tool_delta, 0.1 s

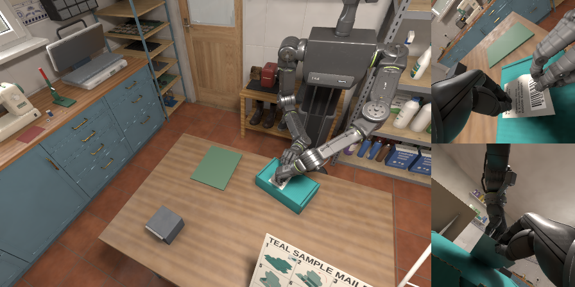R 267 861 657, -52 41 -75, -30 -91 -28, 0, tips 12 35 104, 17 43 105, 3 43 104, -10 38 100, -23 40 92. L 228 874 595, 5 100 -1, 96 -5 -27, 0, tips 12 -34 105, 18 -42 105, 3 -41 105, -10 -42 102, -23 -44 92. Base. Camera 1832, -6 71 70, 100 9 0

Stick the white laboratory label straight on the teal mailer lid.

R500498500505501500500t501517493i499485493m501494497r500500501 L507488517500500500500t501497499i500501500m500500499r500500500l500500500 B500500500
